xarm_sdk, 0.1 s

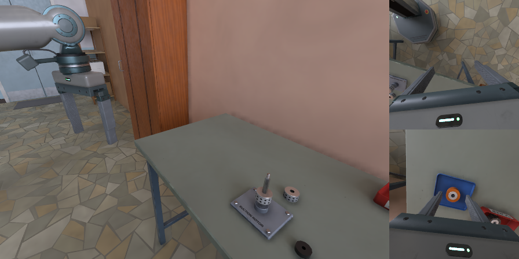R 579 -512 918, 0 0 -100, 39 92 0, 74. L 406 487 1095, 0 0 -100, 0 100 0, 128. Camera 136 41 1329, 80 40 -45, 44 -90 0
right.set_servo_cartesian([579.4, -511.9, 918.3, 179.9, 0.2, 156.8])
right.set_gripper_position(493)
left.set_servo_cartesian([405.7, 486.6, 1094.5, -179.9, -0.1, -180.0])
left.set_gripper_position(850)

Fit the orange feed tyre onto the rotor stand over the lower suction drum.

right.set_servo_cartesian([579.1, -512.9, 913.8, 180.1, 0.1, 156.8])
left.set_servo_cartesian([405.4, 486.7, 1094.6, -179.9, -0.1, -179.9])
